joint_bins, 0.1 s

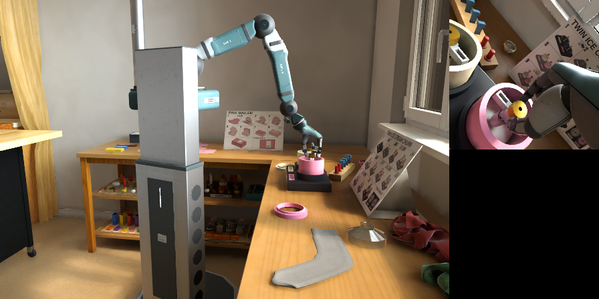R joints 59 57 110 -24 0, 350 -448 906, 0 0 -100, 52 -86 0, 18, tips 15 24 124, 15 70 126, 6 44 72. Torso joints 815. Base. Camera -1168 -914 1224, 84 51 -19, 52 -86 -1

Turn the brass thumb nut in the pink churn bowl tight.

128 128 128 128 128 29 128 130 128 128 126 128 128 128 129 128 128 128 128
